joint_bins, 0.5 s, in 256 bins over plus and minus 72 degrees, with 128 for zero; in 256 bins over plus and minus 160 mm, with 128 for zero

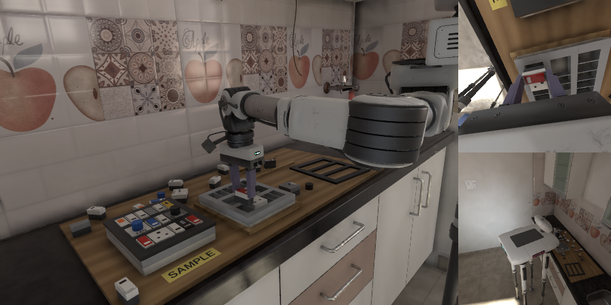R joints -90 93 85 121 84 93 -106, 597 200 922, -1 -1 -100, 96 -26 -1, 44. Torso joints 624. Base. Camera 223 789 1219, 55 -79 -27, -83 -55 -7

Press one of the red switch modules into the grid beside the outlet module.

128 126 131 128 131 126 128 69 128 128 128 128
